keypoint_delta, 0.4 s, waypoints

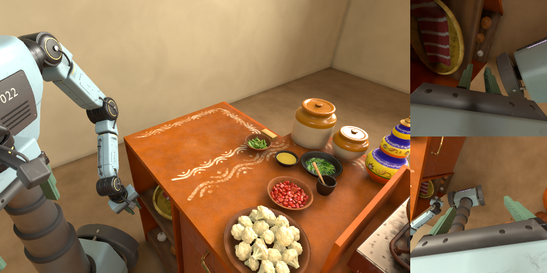R -264 338 248, 0 100 0, -16 0 -99, 110. L -298 933 757, 28 93 24, -75 37 -55, 26. Camera 1486, 0 59 81, 100 0 0

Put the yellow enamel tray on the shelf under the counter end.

R500500500 L488488483493502497494504497
